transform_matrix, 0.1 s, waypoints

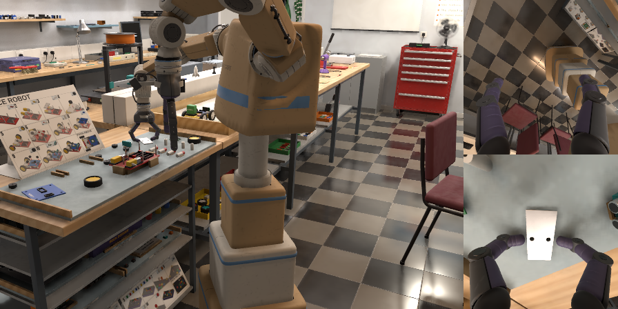R 322 -615 8, 0 0 -100, 97 26 1, 47, tips 0 -32 130, 0 32 130. L 304 311 300, 0 0 -100, 0 -100 0, 126, tips 0 75 146, 0 -74 147. Base. Camera 407 1311 588, -23 -92 -32, -97 24 2
right matrix: -0.255 0.967 0.004 0.322 0.967 0.255 0.004 -0.615 0.003 0.005 -1.000 0.008; gripper: 0.047; thumb: 0.000 -0.032 0.130; index: 0.000 0.032 0.130
left matrix: 1.000 0.000 -0.002 0.304 0.000 -1.000 0.001 0.311 -0.002 -0.001 -1.000 0.300; gripper: 0.126; thumb: 0.000 0.075 0.146; index: 0.000 -0.074 0.147
base: 0.000 0.000 0.000

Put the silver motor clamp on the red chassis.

right matrix: -0.263 0.965 -0.001 0.321 0.965 0.263 0.000 -0.615 0.000 -0.001 -1.000 0.007; gripper: 0.048; index: 0.000 0.032 0.131
left matrix: 1.000 0.000 -0.001 0.304 0.000 -1.000 0.001 0.311 -0.001 -0.001 -1.000 0.299
base: -0.001 0.000 -0.001
